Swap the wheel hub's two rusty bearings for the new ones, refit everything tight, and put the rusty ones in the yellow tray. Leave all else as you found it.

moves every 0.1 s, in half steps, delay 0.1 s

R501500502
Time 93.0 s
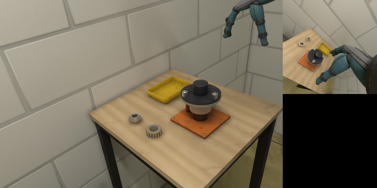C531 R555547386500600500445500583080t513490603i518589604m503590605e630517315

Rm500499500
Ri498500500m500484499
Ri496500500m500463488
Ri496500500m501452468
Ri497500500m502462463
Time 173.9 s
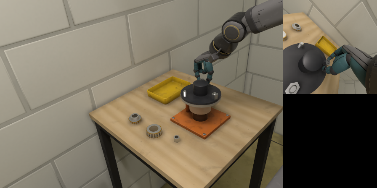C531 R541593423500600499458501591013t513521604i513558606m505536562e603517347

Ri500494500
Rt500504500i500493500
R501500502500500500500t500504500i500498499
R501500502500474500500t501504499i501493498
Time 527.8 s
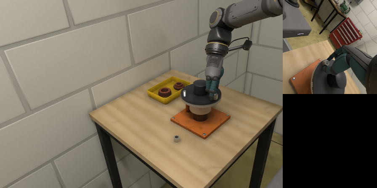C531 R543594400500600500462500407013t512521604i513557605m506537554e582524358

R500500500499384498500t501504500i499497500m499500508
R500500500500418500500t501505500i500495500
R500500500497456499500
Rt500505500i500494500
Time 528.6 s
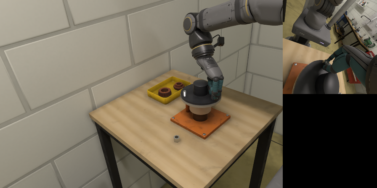C531 R543594400500600500517500401005t512527604i513551605m505537561e575528361

Rt501511497i501488496m500500497
Rt502513496i502487496m500500497
Rt502514496i502485495
R501498502500514500500t503516494i503483493m500500497
R502498503500538500500t503516494
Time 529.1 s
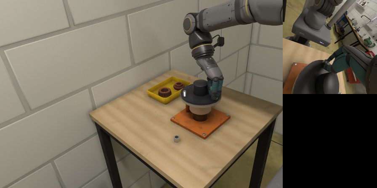C531 R543594400500600500513500401003t511528604i513550605m505537557e575528361

R504498502500562500500t504516494i503482493m500500498
R504498502500576500500m500500498
R504498502500580500500
R502498503500582500500i503484494m500500498
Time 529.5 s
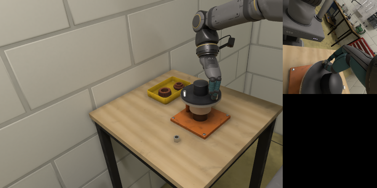C531 R543594400501600500473500404002t508529603i513549605m505537555e580525360

R502498503500568500500t508516495
R504498502500544500500
hold
R504498502t507515495i502484493m500501499
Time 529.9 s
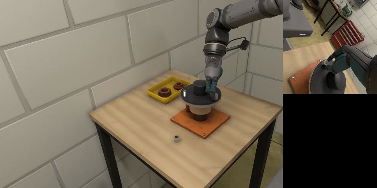C531 R543594400500600500450500413001t507530603i514549605m505537554e585523358

hold
hold
R504498502500526500500
R504498502500552500500
R505498504500574500500
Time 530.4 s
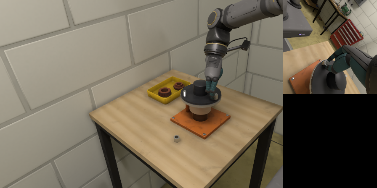C531 R543594400501600500441500419001t506530603i513549605m505538553e587522357

R505498504500580500500
R505498504500582500500
R505498504500578500500
R507498500498556501500
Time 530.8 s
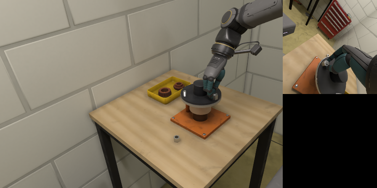C531 R543594401501600500412500453000t506537601i514547604m505538553e599518352

hold
R507498496500512500500
R507498496500504500500
R507498496
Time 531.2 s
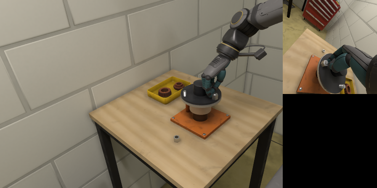C531 R543594401500600500406500466000t506539600i514547604m505538553e604518351

hold
hold
R502498499500500500500
hold
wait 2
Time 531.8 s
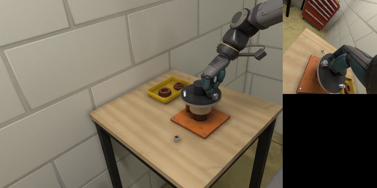C531 R542594401500600500406500466000t507540600i514545604m505538553e603518351

hold
R507498496i502488495
R510498493t506498501i501494498m500499502
Rt506488504i500505501m500499503
Rt506481504i499512501m500499508
Rt507479505i499512501
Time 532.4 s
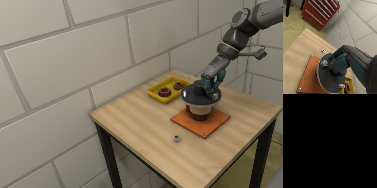C531 R543594401500600500406500466000t506538600i514548604m505537555e604518351

Rt509478505i499510501
R505504497t511479504i499504500m500500503
Rt507490501i500501500
Rt500501500
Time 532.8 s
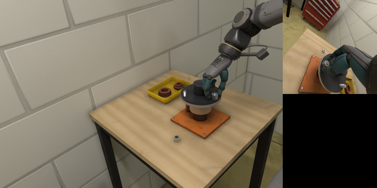C531 R544594400500600500406500466019t515516605i513559605m505537561e605518350

Rt497506499
hold
R500500500500492500500
R500500500500458500500
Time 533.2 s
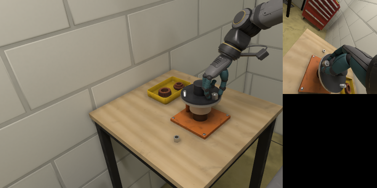C531 R544594400500600500406500466015t513520604i513559605m505537562e604518350

R498500501500418500500t500501500
R498500501500388500500
R498500501499382498500t500501500i500498500
R500500500497412499500t500507500i500492500
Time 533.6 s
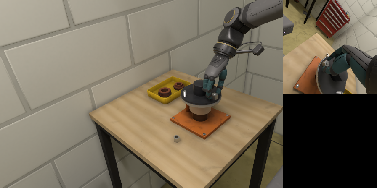C531 R543594401500600501430500429015t513520604i513559605m505537562e589521356

Ri500493500
Rt500506499i500495499
Rt501511496i502490496m500500498
Rt502518493i503484493m500500497
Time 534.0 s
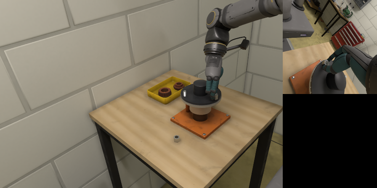C531 R543594400500600499454500411006t513526604i514551604m505537561e585523359

Rt502518494
Rt502518494i502485494m500500497
Rm500500497
hold
Rm500500497
hold
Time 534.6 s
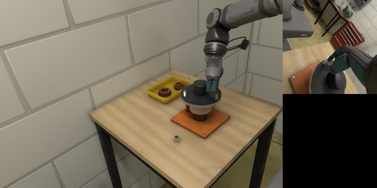C531 R543594400500600499454500411005t513526604i513550604m505537556e585523359

hold
R500498500500518500500m500500498
R500498500500536500500
R500498500500552500500
R501498502500556500500m500501499
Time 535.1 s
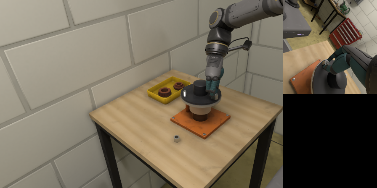C531 R544594400501600499441500420005t511526604i513550604m505537554e588522357

R501498502500558500500
R501498502500556500500
R499498503501540502500
R499498503501522502500t508518494i502486495
